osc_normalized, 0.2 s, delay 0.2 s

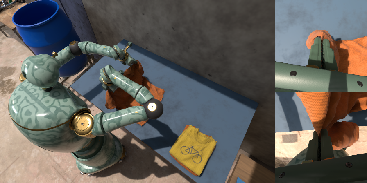R 334 -104 220, -1 28 -96, 0 -96 -28, 2. L 608 -98 223, 58 -15 -80, -32 -94 -6, 4. Base. Camera 73 -610 1020, 37 37 -85, 61 -79 -8

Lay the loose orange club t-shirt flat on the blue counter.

[0.001, 0.131, -0.114, -0.087, -0.001, 0.001, 1.00, 0.002, 0.131, -0.120, -0.045, 0.035, 0.001, 0.89, 0.000, 0.000, 0.000]
